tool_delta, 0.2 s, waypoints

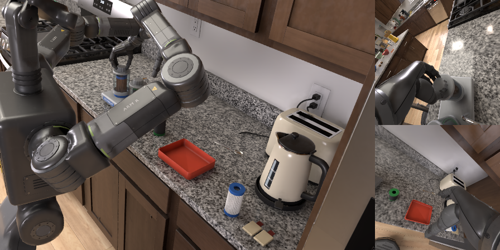R -6 432 1054, 0 100 -1, 85 0 52, 96, tips 15 -12 123, 21 106 124, 4 106 125, -13 107 122, -28 104 102. L -230 603 1485, 0 100 0, 98 0 -21, 31, tips 16 -24 124, 22 -71 125, 4 -70 126, -13 -64 122, -28 -65 109. Base. Camera 1702, 6 51 86, 99 -11 0

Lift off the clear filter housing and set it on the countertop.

R500500500500500500500 L500501498500500500485t504461483i499524492m501515495r500500500l500500500
